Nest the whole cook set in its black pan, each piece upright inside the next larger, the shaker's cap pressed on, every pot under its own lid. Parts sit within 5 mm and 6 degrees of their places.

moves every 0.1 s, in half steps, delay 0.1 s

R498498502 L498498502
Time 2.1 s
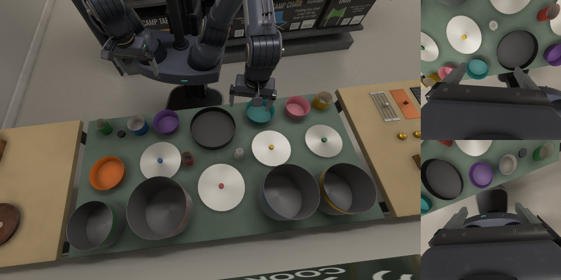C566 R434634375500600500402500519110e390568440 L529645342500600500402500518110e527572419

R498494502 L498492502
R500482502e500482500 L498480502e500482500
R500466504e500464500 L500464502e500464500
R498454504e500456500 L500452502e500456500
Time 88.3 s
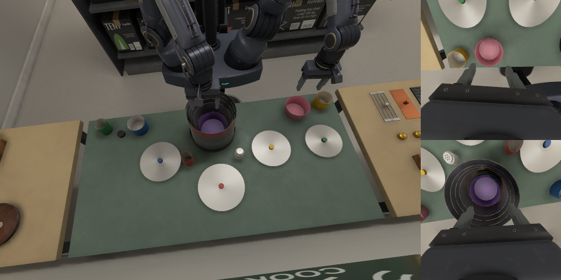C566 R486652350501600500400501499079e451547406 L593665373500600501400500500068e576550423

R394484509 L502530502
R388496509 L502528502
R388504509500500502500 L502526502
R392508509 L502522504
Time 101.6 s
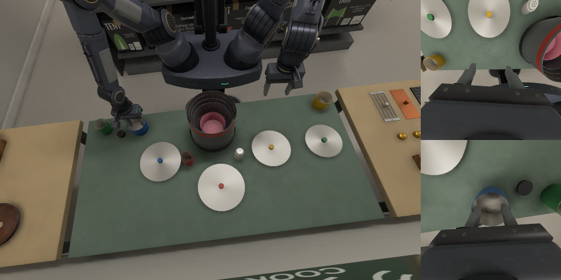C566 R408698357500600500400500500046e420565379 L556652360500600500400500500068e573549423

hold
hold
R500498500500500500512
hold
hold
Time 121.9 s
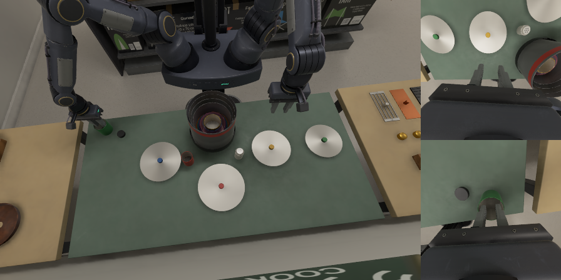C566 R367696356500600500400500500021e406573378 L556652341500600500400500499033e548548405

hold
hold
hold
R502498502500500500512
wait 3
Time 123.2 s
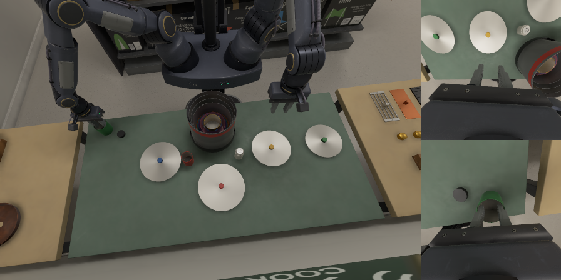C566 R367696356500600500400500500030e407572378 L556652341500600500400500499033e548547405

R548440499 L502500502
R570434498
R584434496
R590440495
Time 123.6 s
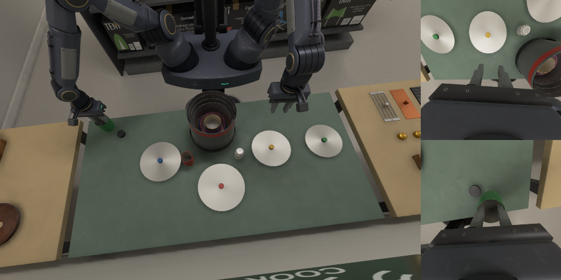C566 R379683355500600500400500500030e418561385 L556652341500600500400500499033e548547405

R594446497
R598446495500500500500
R598450495e551466549
R596452495
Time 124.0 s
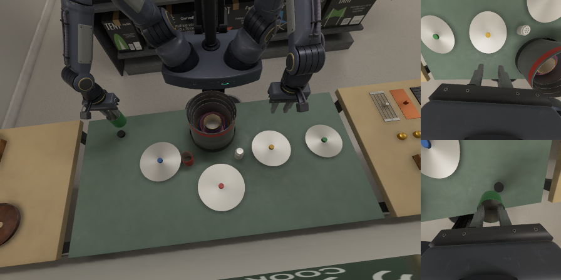C566 R400671353500600500400500500030e430552396 L556652341500600500400500499033e548547405

R600452493500500500500
R598454495
R598456495
R600456495
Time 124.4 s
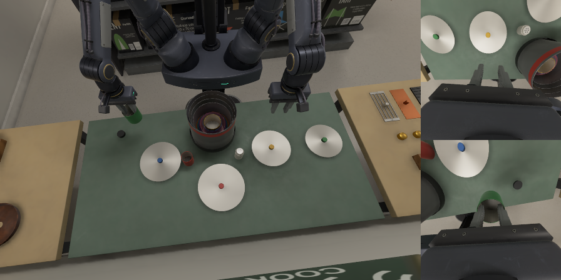C566 R421661352499600500400499500030e436547407 L556652341500600500400500499033e548548405

R602456495
R600458495e529494523
R602458495e534494517
R602458495e534496513
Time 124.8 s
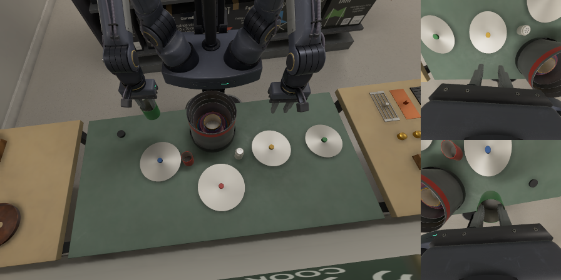C566 R440653350499600500400499500030e440546412 L556652341500600500400500499033e548548405

R600462495e538498507
R600466495
R606476495
R604488495
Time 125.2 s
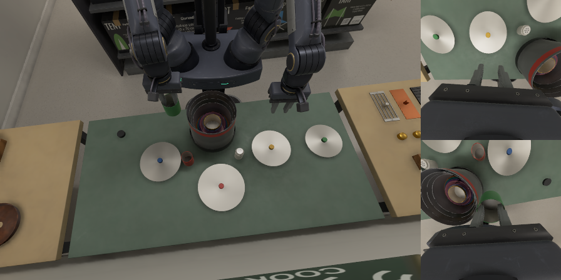C566 R463645349499600500400499500030e448545414 L556652341500600500400500499033e548548405

R592504495
R578516496
R558518498
R540516499
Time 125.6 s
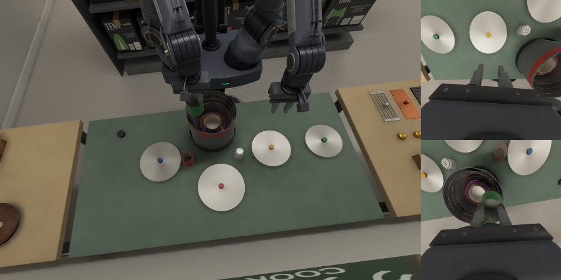C566 R483645347499600500400499500030e461547411 L556652341500600500400500499033e548548405

R520508499
hold
hold
hold
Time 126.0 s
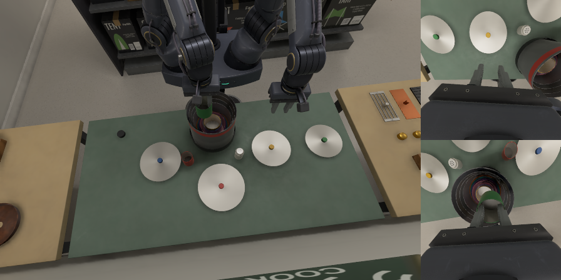C566 R489647347500600500400500500030e465549410 L556652341500600500400500499033e548548405

hold
hold
R494498502
hold
hold
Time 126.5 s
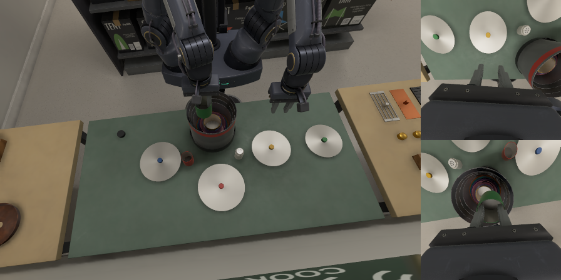C566 R489647347500600500400500500030e465548410 L556652341500600500400500499033e548548405

hold
R516520510e524506499
R532540515
R536548515
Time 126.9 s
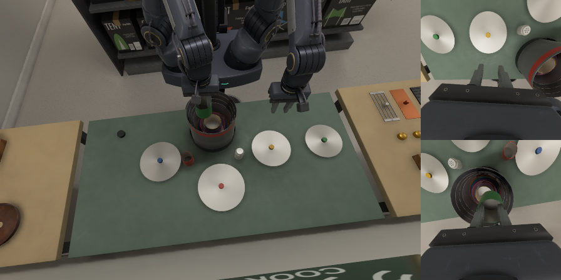C566 R490649348500600500400500500030e467549410 L556652341500600500400500499033e548547405

R528548511
R514550508
R504548504
R498548504
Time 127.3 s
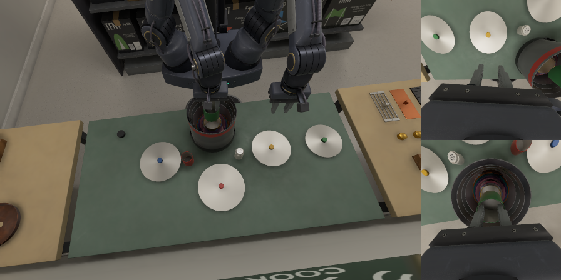C566 R496660350500600500400500500030e474552406 L556652341500600500400500499033e548547405

R498548502
R498558502
R498562502
R498562502
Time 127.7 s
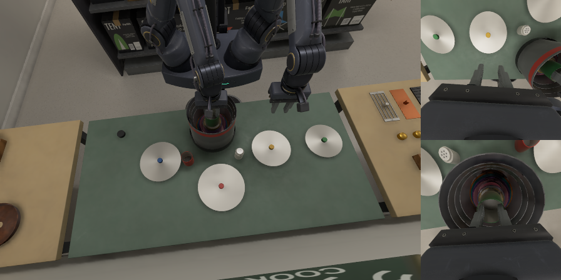C566 R496674350500600500400500500030e481558398 L556652341500600500400500499033e548547405

R500554502
R500540502
R498528502
R498512502
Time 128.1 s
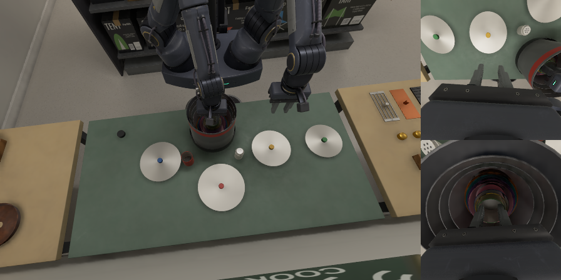C566 R496684350500600500400500500030e484561393 L556652341500600500400500499033e548547405

R498502502
hold
hold
R498500502500500500490
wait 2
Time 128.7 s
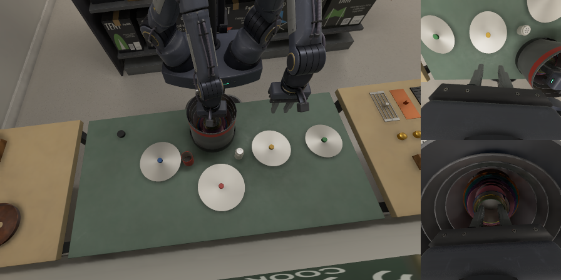C566 R496686350500600500400500500030e484562391 L556652341500600500400500499033e548547405

hold
hold
hold
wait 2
R498468500500500500488
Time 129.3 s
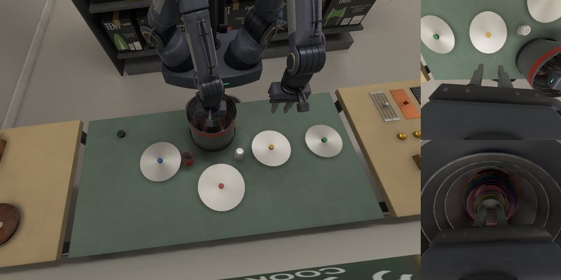C566 R496686350500600500400500500020e484562391 L556652341500600500400500499033e548547405

R496436496e481472537
R488416486e471466543
R479404475500496500500
R469402463500492500500
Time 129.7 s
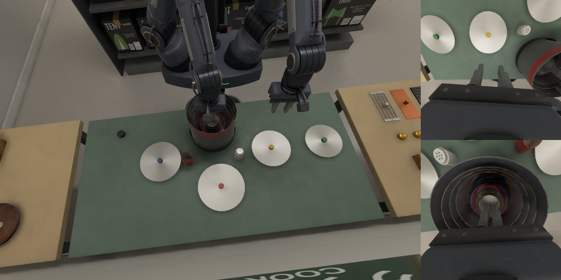C566 R494672347500600500400500499006e480557398 L556652341500600500400500499033e548547405

R461410451500488500500
R450428437500480500500
R442446426500474500500
R438480420500474502500
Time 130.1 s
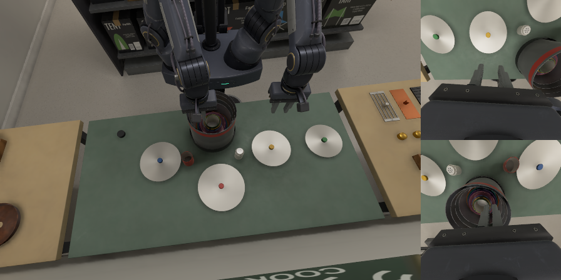C566 R483653333501600500401501484006e466552397 L556652341500600500400500499033e548548405

R438512418500474502500
R444548428500480500500
R454572443498488498500e502542430
R469584463498494500500
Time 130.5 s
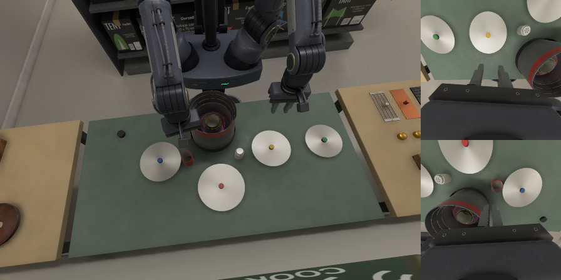C566 R472659318500600501404500471006e463557386 L556652341500600500400500499033e548547405

R483582480
R492570492
R496550498
R500526502
